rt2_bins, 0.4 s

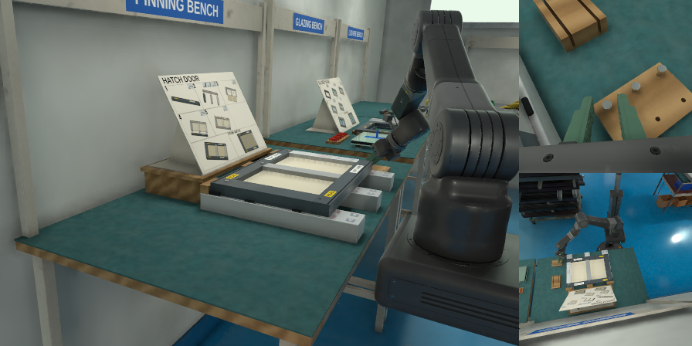R 379 -707 840, 64 -35 -68, -47 -88 0, 26. Base. Camera 56 779 1202, 44 -86 -28, -88 -47 4

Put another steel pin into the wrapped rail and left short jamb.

0 132 125 117 128 128 128 194 128 128 128
